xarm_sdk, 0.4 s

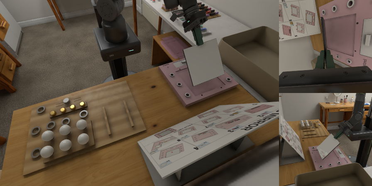R 442 317 186, 74 5 -67, -67 4 -74, 4. Base. Camera 858 -136 553, -56 19 -81, 36 93 -3
arm.set_servo_cartesian([441.8, 316.5, 185.7, -132.3, 3.8, -89.6])
arm.set_gripper_position(32)
base.move(0.0, 0.0, 0.0)

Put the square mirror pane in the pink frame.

arm.set_servo_cartesian([443.2, 316.4, 172.7, -131.1, 4.0, -89.4])
arm.set_gripper_position(0)
base.move(0.1, -0.2, 0.0)
